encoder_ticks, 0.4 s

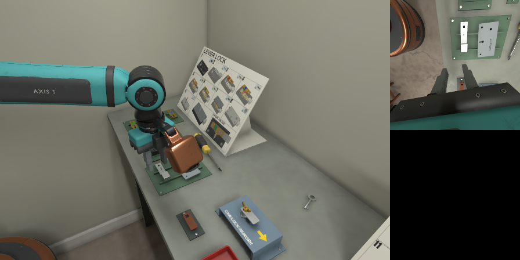R joints 46 9 90 0 82 62, 540 -492 119, -1 0 -100, 96 -30 0, 34. Camera 189 -865 574, 68 47 -57, 56 -83 -2
2568,2147,3068,2045,2975,2749,34

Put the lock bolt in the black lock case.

2544,2169,3064,2052,2956,2889,34
